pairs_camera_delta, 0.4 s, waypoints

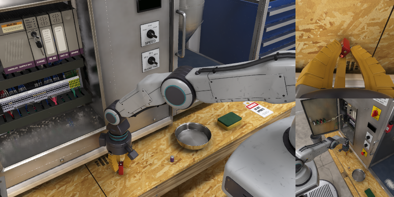R -102 244 1013, -2 82 57, -60 45 -67, 22. Camera 1390, -3 -84 -54

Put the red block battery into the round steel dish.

position x=+32 y=-52 z=-15 rotation rx=+0.3 ry=+2.5 rz=+1.8 grip=-17
